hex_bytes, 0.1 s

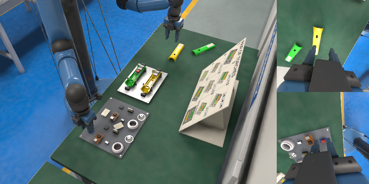R -237 894 578, 0 100 0, -84 0 54, 28. L 168 839 1123, 0 100 0, -88 0 48, 46. Base. Camera 940, -2 75 66, 100 2 0

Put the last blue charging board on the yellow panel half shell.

7E07F984E7FF7FF7C7B4380080080080080080083A800800800
